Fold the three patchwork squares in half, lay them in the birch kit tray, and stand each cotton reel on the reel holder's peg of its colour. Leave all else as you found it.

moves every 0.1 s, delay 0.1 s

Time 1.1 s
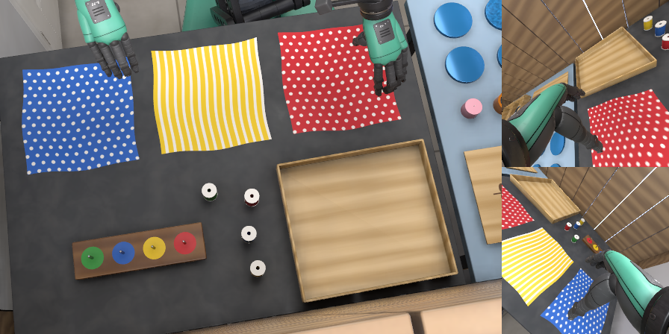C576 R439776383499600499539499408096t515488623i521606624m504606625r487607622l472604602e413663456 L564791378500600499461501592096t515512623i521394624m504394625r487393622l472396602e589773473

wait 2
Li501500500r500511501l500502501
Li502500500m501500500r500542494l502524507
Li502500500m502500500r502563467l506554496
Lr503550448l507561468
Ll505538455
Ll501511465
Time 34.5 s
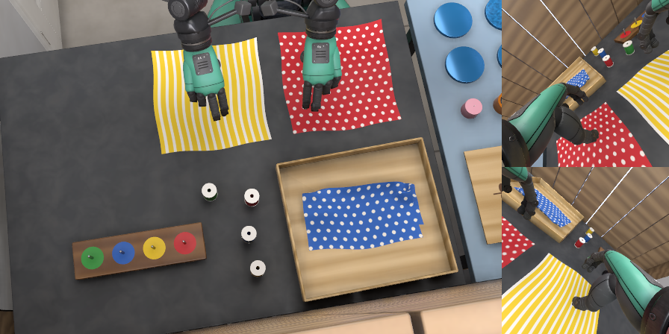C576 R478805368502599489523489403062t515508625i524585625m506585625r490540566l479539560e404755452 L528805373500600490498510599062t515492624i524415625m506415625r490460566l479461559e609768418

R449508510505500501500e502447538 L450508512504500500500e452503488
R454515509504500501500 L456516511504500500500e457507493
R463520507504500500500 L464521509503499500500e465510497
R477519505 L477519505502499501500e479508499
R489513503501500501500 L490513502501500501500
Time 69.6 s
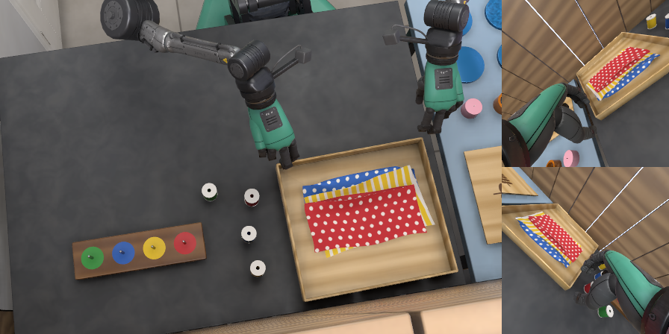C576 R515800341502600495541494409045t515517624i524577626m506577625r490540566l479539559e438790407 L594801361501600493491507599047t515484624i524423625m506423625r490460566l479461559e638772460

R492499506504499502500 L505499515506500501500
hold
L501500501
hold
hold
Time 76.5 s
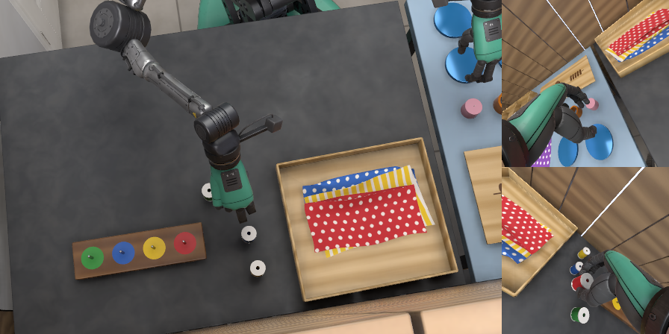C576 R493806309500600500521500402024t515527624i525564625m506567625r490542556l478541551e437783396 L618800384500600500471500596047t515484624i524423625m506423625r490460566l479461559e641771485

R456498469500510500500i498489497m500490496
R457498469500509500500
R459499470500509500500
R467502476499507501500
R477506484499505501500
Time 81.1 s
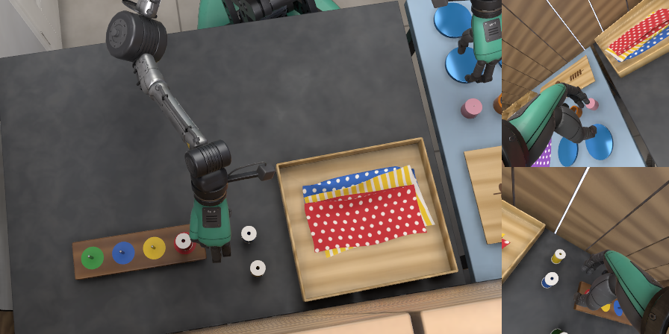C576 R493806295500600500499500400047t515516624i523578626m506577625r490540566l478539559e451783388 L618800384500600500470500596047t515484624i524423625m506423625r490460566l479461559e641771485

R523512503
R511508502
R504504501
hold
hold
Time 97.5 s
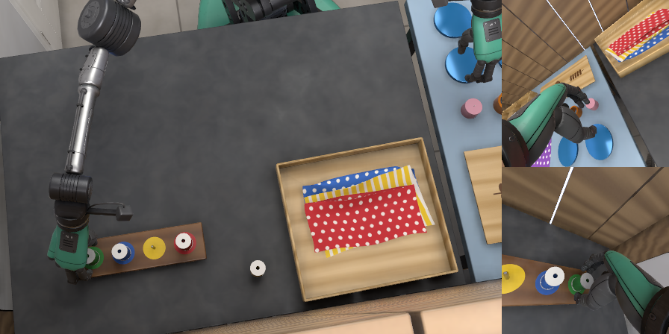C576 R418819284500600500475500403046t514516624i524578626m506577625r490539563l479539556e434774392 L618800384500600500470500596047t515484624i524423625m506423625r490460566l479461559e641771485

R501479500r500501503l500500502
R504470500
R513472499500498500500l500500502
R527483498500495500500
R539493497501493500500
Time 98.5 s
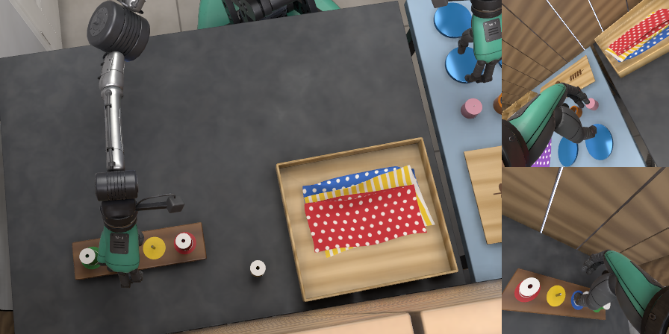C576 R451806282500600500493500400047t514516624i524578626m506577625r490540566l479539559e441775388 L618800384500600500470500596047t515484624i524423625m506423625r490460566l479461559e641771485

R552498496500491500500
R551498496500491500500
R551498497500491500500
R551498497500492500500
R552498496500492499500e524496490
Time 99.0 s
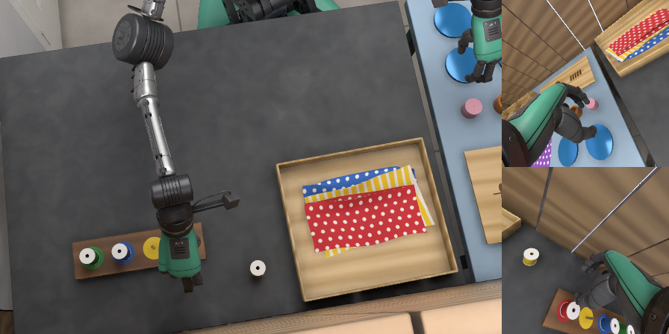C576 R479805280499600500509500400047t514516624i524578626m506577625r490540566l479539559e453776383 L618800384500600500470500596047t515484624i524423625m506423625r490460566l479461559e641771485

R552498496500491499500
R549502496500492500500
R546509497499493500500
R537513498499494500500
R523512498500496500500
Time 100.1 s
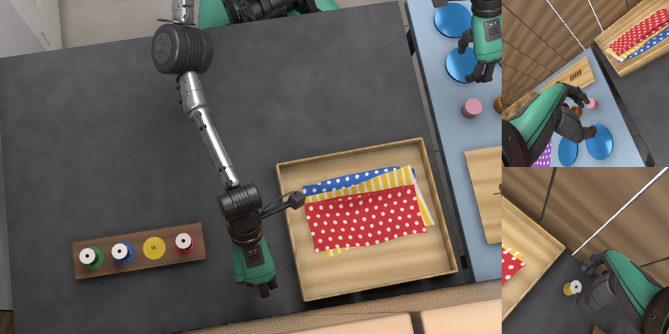C576 R507810278500600500525500403047t514516624i524578626m506577625r490540566l479539559e470774379 L618800384500600500470500596047t515484624i524423625m506423625r490460566l479461559e641772485

R494511501
R494519501
R497525501t501503500i500496500m500498500
R499524500t501505500i500494500m500495500
R500519500t500505500i500494500
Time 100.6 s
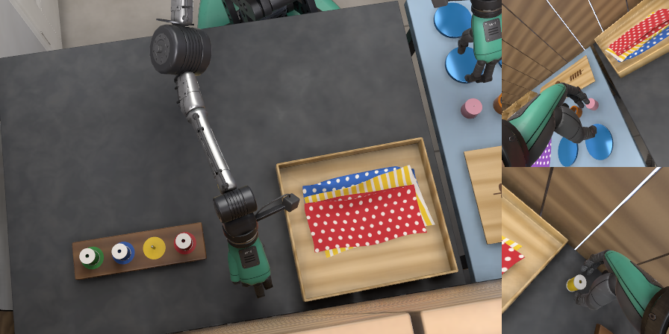C576 R505821278500600500525500403042t515518625i524574626m506575625r490540566l479539559e469777380 L618800384500600500470500596047t515484624i524423625m506423625r490460566l479461559e641772485

R500510500t500505500i500494500m500495500
Rt500504500i500494500m500495500
Rt500504500i500493500m500495500
Rt500505500i500493500m500495500
Rt500500499i500498499m500495500
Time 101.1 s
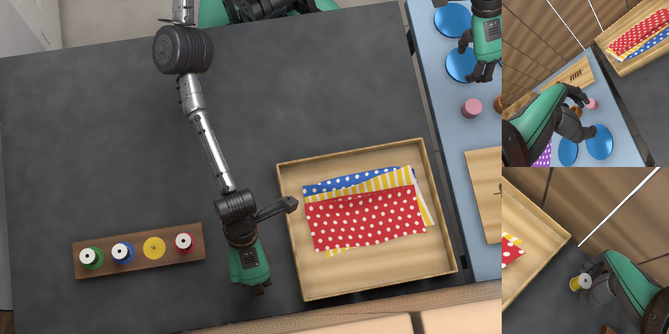C576 R505823278500600500525500403028t515523625i524566626m506567625r490540566l479539559e470778381 L618800384500600500470500596047t515484624i524423625m506423625r490460566l479461559e641772485

Rm500495500
Rm500495500
Rm500495500
Rt500505500i499498500m500499500
Rt501514498i499494499m500496498r500500498l500500498
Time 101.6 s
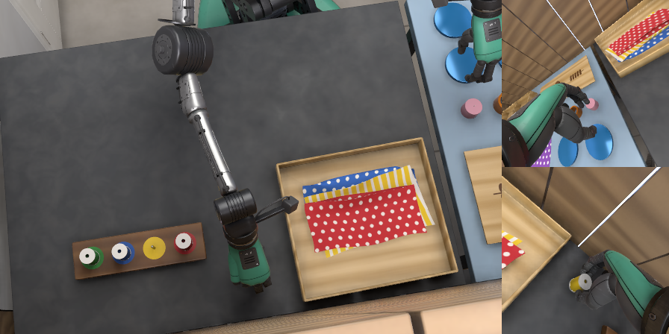C576 R505823278500600500525500403027t515522624i524565625m507562626r490540566l479539559e470778381 L618800384500600500470500596047t515484624i524423625m506423625r490460566l479461559e641772485

Rt502522495i499491498m499493496r500500497
Rt502521494i499490497m499491495l501500497
R500498500t501518495i498489497m499490496r500500497
R500493500t500514497i498491498m500492498r500500497l501501498
R500484500r500500497l500500498
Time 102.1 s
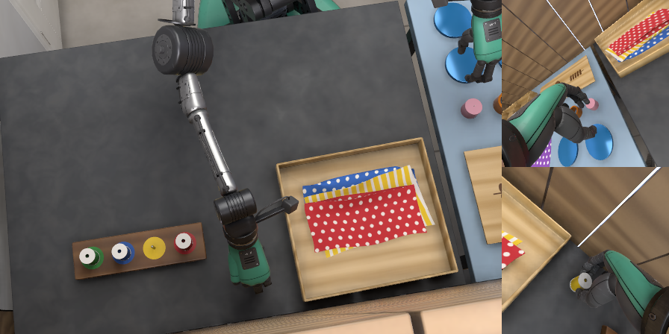C576 R505822278500600500525500403024t515525624i524565626m506562625r490540562l479539556e470778381 L618800384500600500470500596047t515484624i524423625m506423625r490460566l479461559e641772485

R500472501r500500497l500500498
R498463501t501516496l500500498
R493465502500501500500r500501497l500501498
R484475503500502500500
R469487505500505499500
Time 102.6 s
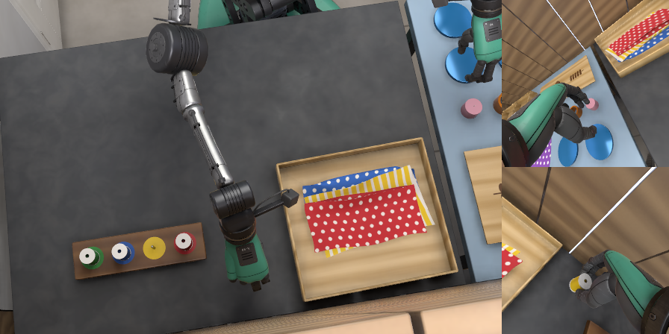C576 R502807279499600500524500403024t515524624i524564626m506562626r490541558l479540552e466774380 L618800384500600500470500596047t515484624i524423625m506423625r490460566l479461559e641772485

R457495508501508499500m500493496r499501499l500501499
R449499510501509500500t501517496i499491497m500492496
R447499510500509500500t501516496i499492497l500501499
R446499511500509500500m500493497r500501499e463501515
R446499511500509500500
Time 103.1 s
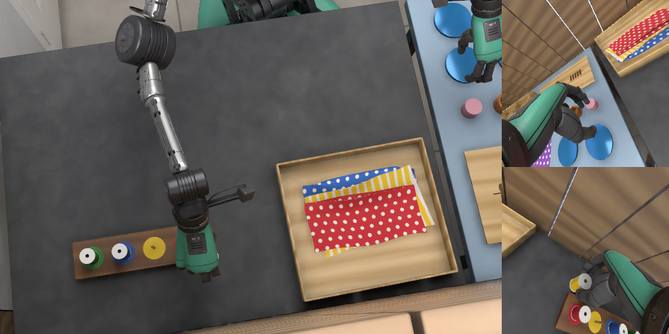C576 R475805284500600500508500400024t515524624i524564625m507562625r490542557l478542551e447777386 L618800384500600500471500596047t515484624i524423625m506423625r490460566l479461559e641771485

R447499510501509500500
R450500509501509500500
R461502507500507500500
R474506505500505500500
R487509503
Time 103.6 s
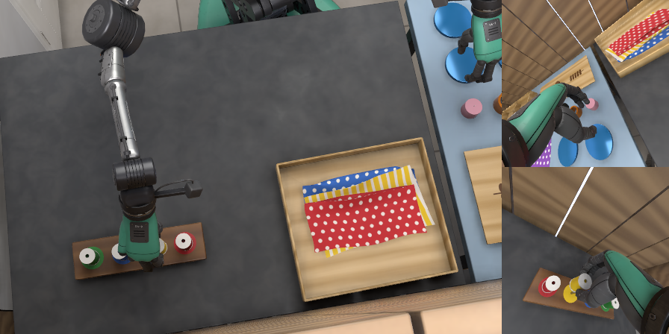C576 R453806288501600500494500400024t515524624i524564625m507562625r490542556l478542551e435777393 L618800384500600500470500596047t515484624i524423625m506423625r490460566l479461559e641771485

R495509501
R499506500500500501500
hold
hold
hold
R500501502
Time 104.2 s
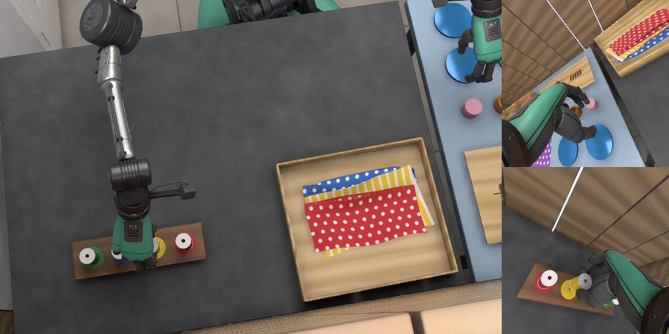C576 R451809288500600500493500400024t515524624i524564625m507562625r490542556l478542551e434777394 L618800384500600500470500596047t515484624i524423625m506423625r490460566l479461559e641771485

R499502502
R498502502
R498502502
R499502502
R500503501
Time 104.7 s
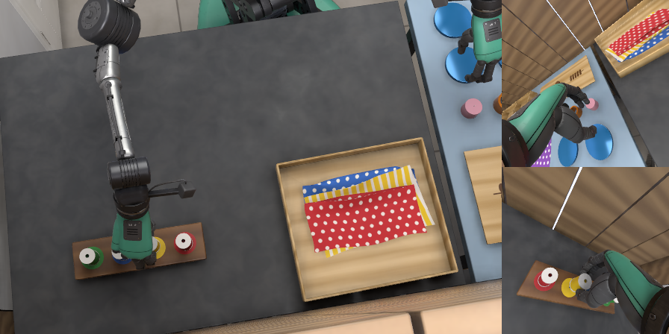C576 R450810289500600500493500400024t515524624i524564625m507562625r490542556l478542551e433778395 L618800384500600500470500596047t515484624i524423625m506423625r490460566l479461559e641771485

R499505499
R498506498
R499506499
R500505501
R501503501
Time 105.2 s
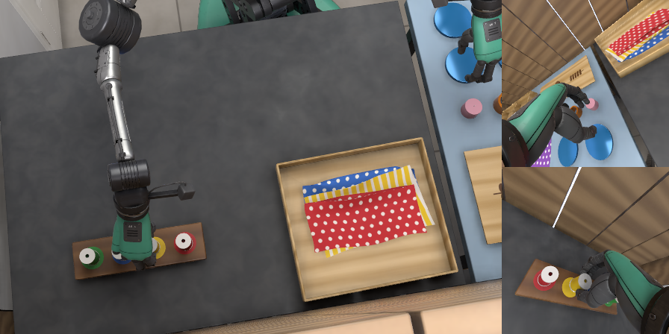C576 R450814289500600500493500400024t515524624i524564625m507562625r490542556l478542551e434778395 L618800384500600500470500596047t515484624i524423625m506423625r490460566l479461559e641771485

hold
hold
hold
R499503501
R499507501t502512497i499494498m499495498
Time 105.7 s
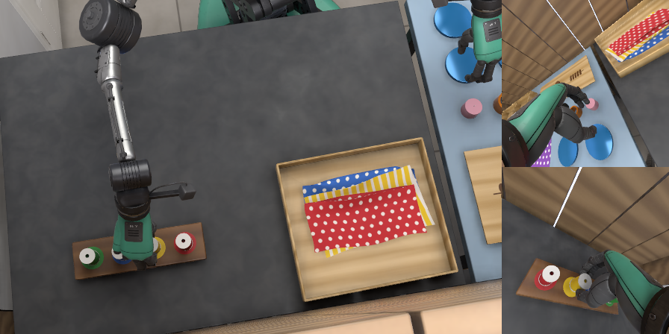C576 R450814289500600500493500400024t515524624i524564625m507562625r490542556l478542551e434779395 L618800384500600500470500596047t515484624i524423625m506423625r490460566l479461559e641771485

R500511500t501504499i500498499m500498499
R500512500t500499500i500501500m500501500
R500509500i500501500
Rt500499500i500502500m500502500
Rt500498500i500502500m500503500
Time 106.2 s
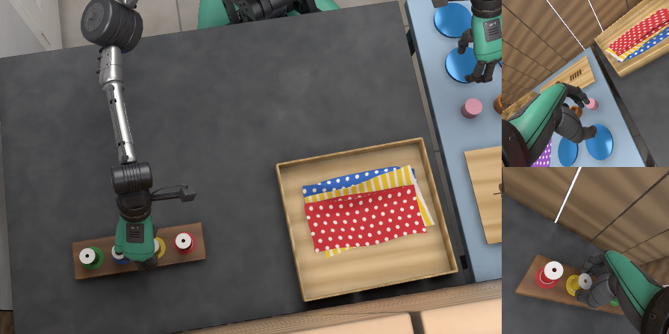C576 R450819289500600500493500400028t515522624i524566625m507564625r490542556l478542551e434780396 L618800384500600500470500596047t515484624i524423625m506423625r490460566l479461559e641771485

Rt500495500i500506500m500508500r500499501l500499501
Rt500492500i500510500m500513500r500497503l500499504
Rt500495500r500499506l500499503
Rt500499500r500499505l501499505
Ri499502500l501499504
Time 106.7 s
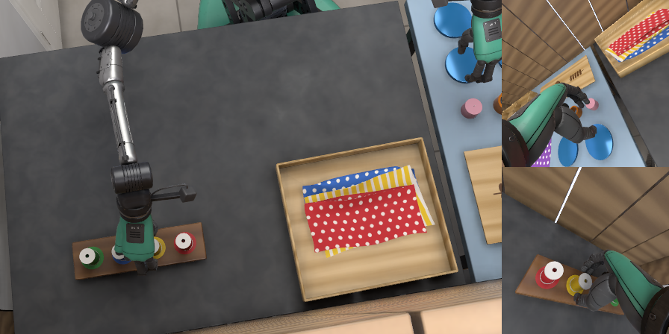C576 R450819289500600500493500400046t515515624i524576625m507577625r490540561l478540555e434780396 L618800384500600500470500596047t515484624i524423625m506423625r490460566l479461559e641771485

R500495500r500500502l501499504
R500487500r500500502
R500477503t500495500i500505500m500505500r500500502
R500468507t500489500i500511500m500510500r500500502l500500501
R500469517t500489500i500511500m500511500r500500502
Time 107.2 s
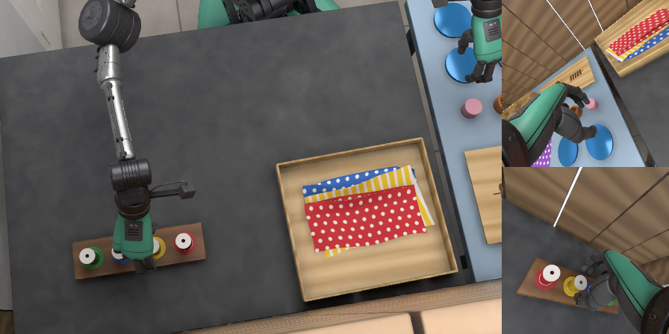C576 R450810290500600500493500400056t515512624i524582625m507582625r490540565l479539559e432778396 L618800384500600500470500596047t515484624i524423625m506423625r490460566l479461559e641771485

R501477531
R503485543501500499500
R505486551e471499534
R505486553e481510533
R503487552501500500500e489518532
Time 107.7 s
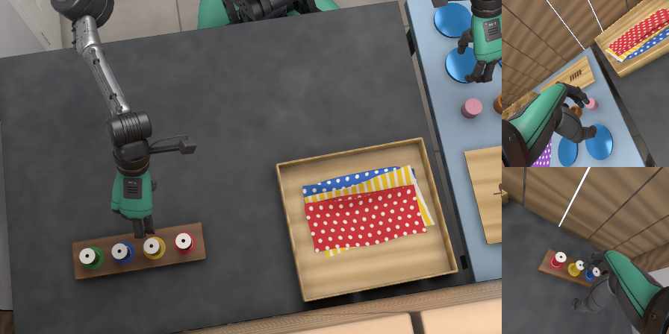C576 R452800312500600499493499400070t515504624i523589625m507589625r490540566l479539560e418777411 L618800384500600500471500596047t515484624i524423625m506423625r490460566l479461559e641771485

R502489543
R501492530
R500496517
R499499507
hold
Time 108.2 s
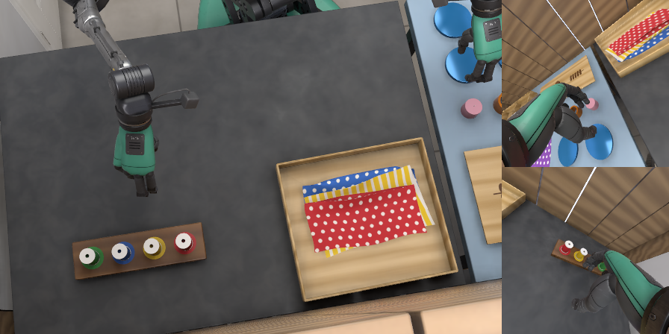C576 R453797326500600500493500400070t515504624i523589625m507590625r490540566l479539560e417783419 L618800384500600500470500596047t515484624i524423625m506423625r490460566l479461559e641771485

hold
hold
hold
hold
hold
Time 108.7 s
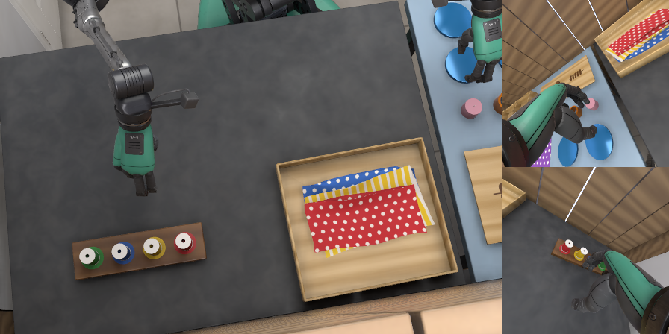C576 R453797326500600500493500400070t515504624i523589625m507590625r490540566l479539560e417783419 L618800384500600500470500596047t515484624i524423625m506423625r490460566l479461559e641771485

hold
hold
hold
hold
hold
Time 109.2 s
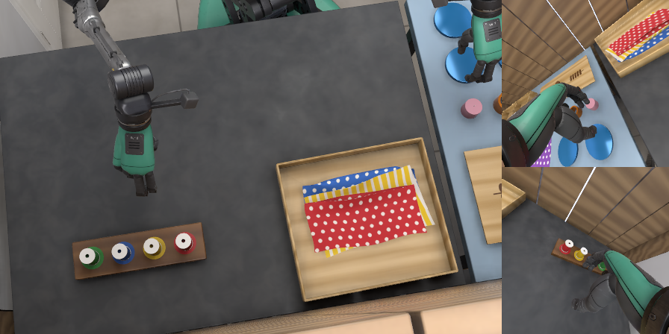C576 R453797326500600500493500400070t515504624i523589625m507590625r490540566l479539560e417783419 L618800384500600500470500596047t515484624i524423625m506423625r490460566l479461559e641771485

done
